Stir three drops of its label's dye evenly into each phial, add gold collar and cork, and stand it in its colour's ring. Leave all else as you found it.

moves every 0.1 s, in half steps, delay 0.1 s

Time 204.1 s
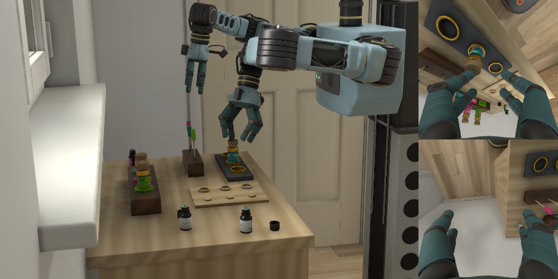C515 R486580708483599499506500400111t519434631i519566631m481566631r481434631e535545771 L517605643477593471581501441043t519529631i519470630m481472631r481529631e538540584

L501528494
L501526494i500502502
Li500502503
Li500502504
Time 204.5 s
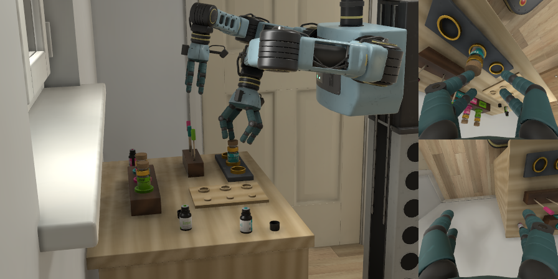C515 R486580708483599499506500400111t519434631i519566631m481566631r481434631e535545771 L517605643476593472581503441043t519529631i519470629m481472631r481529631e538540583

hold
hold
L504504496493502495500i500502504
L504484500493506495500i500502504
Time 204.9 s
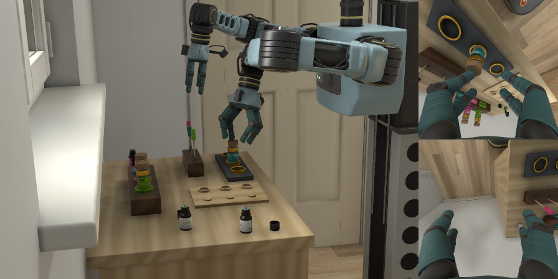C515 R486580708483599499506500400111t519434631i519566631m481566631r481434631e535545771 L517605643476593473581504441042t519529631i519471629m481472631r481529631e538540583

L497466506493524495500i500503504
L487456515494540497500
L476470524496554498500i500500499
L471498527498558500500i500499498e500494502
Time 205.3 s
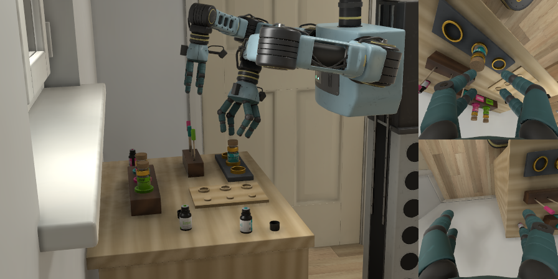C515 R486580708483599499506500400111t519434631i519566631m481566631r481434631e535545771 L515600644474593474571501429040t519529631i519473634m481472631r481529631e539539583

L472524521498554500500
L479538514500546502500
L491542507500532502500i500499499
L498540500500520500500
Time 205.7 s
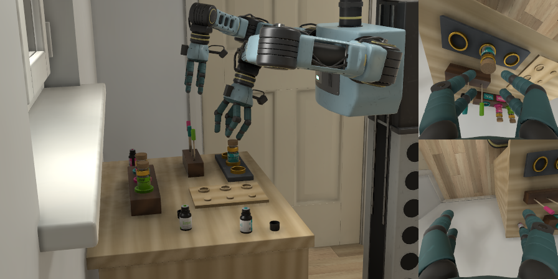C515 R486580708483599499506500400111t519434631i519566631m481566631r481434631e535545771 L510605648467593483544500410041t519529631i519472632m481472631r481529631e538540583

L502526498500510500500
hold
L502504500
hold
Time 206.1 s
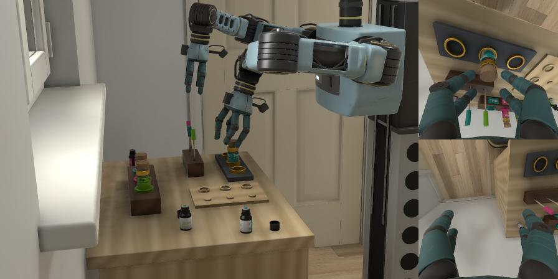C515 R486580708483599499506500400111t519434631i519566631m481566631r481434631e535545771 L510608648466593485540500408042t519529631i519471631m481472631r481529631e538541583

hold
hold
Lt500489500i500512500m500511500r500488500
hold
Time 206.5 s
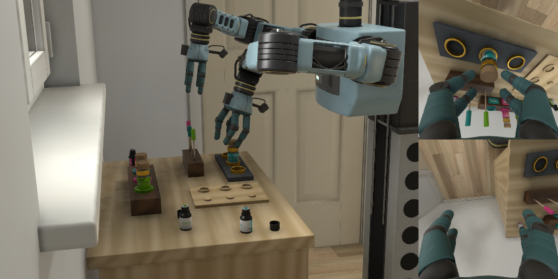C515 R486580708483599499506500400111t519434631i519566631m481566631r481434631e535545771 L510608648466593485540500408038t519527631i519473631m481473631r481527631e538541583

Lt500498499i500505499m500504499r500495499
Lt500491497i500515495m500515495r500485495
Lt500483493i500527488m500525489r500475489
Lt500477491i500533484m500531484r500469484
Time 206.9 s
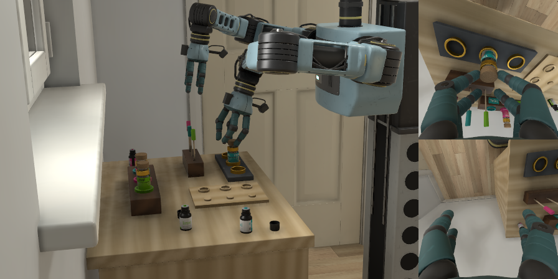C515 R486580708483599499506500400111t519434631i519566631m481566631r481434631e535545771 L510608648466593485540500408024t519521630i519480630m481485629r481515629e538541583

Lm500522488r500479488
Lt500477491i500533483m500518490r500482490
hold
hold
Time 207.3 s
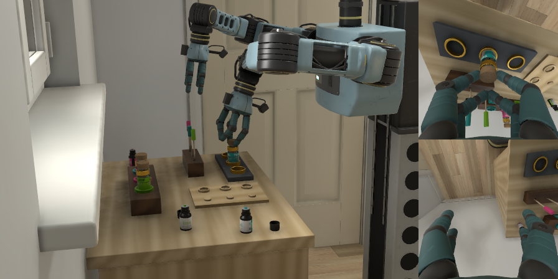C515 R486580708483599499506500400111t519434631i519566631m481566631r481434631e535545771 L510608648466593485540500408022t519519630i519481631m481495625r481505626e538541583

hold
hold
hold
L502478498
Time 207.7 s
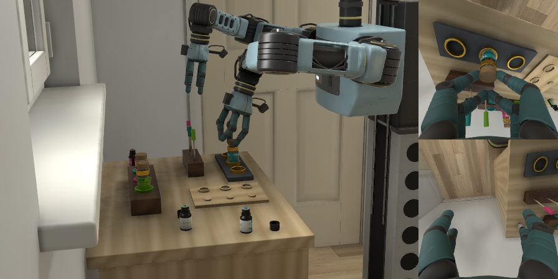C515 R486580708483599499506500400111t519434631i519566631m481566631r481434631e535545771 L510608648466593485540500408022t519519630i519481631m481495626r481505626e538541583

L500454496
L483422488500500502500
L464400479498500504500
L442384468499500506500
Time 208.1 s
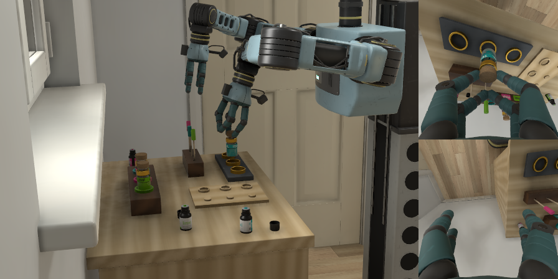C515 R486580708483599499506500400111t519434631i519566631m481566631r481434631e535545771 L508600648465593485540500408022t519519630i519481631m481495626r481505626e539539582

L430376461497500506500e522450484
L419378454497500508500e521452490
L411384453495500509500
L396412446495500511500
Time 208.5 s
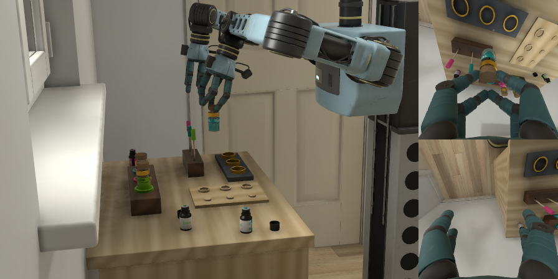C515 R486580708483599499506500400111t519434631i519566631m481566631r481434631e535545771 L496579641462591484540500408022t519519630i519481631m481495626r481505626e543531579

L383444437495500511500
L377494434495500513500
L379536434495500513500e486530505
L390576441495500513500e482542506
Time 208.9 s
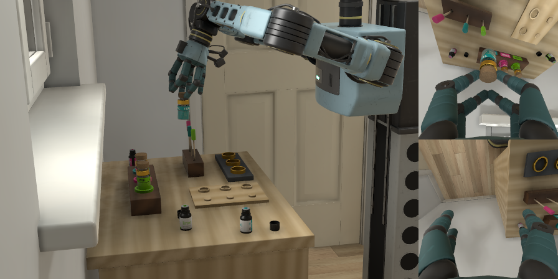C515 R486580708483599499506500400111t519434631i519566631m481566631r481434631e535545771 L475571631458589481540500408022t519519630i519481631m481495626r481505626e543529579

L402602447i500534482e481552508
L415608454497500508500
L428604461497502508500
L445584469
